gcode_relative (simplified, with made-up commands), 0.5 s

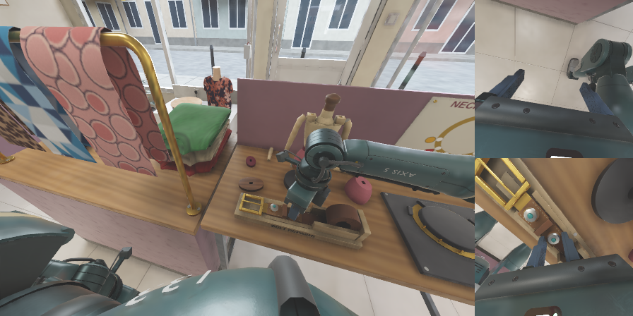R 379 -74 832, 0 0 -100, 89 -46 0, 31. L 105 340 607, -1 0 -100, -1 -100 0, 110. Base. Camera 111 22 1220, 73 19 -65, 26 -97 0

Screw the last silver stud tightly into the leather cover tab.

T1 G91 G1 X-0.3 Y0.3 Z-3.8 A0.1 B0.0 C4.7 S0.0
